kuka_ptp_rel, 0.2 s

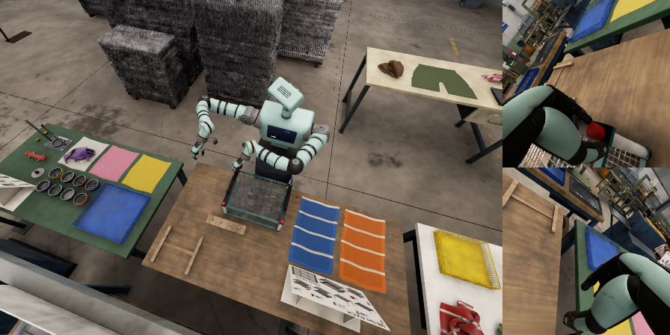R joints -3 96 27 123 102 -103 98, 408 -441 1088, 1 0 -100, 85 -53 0, 21, tips 13 16 105, 13 63 105, 5 37 62. L joints 102 6 -79 97 80 -91 111, 355 -211 977, 0 0 -100, -83 56 0, 17, tips 13 -19 104, 13 -60 106, 6 -36 62. Torso joints 250. Base. Camera 1002 70 2125, -51 -15 -85, -32 95 2

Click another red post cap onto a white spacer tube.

R: GRIP(21.3)
L: GRIP(11.1)
L: SET_thumb({thumb_x -0.2, thumb_y -3.5, thumb_z 0.0})
L: SET_index({index_x 0.0, index_y 6.3, index_z 0.0})
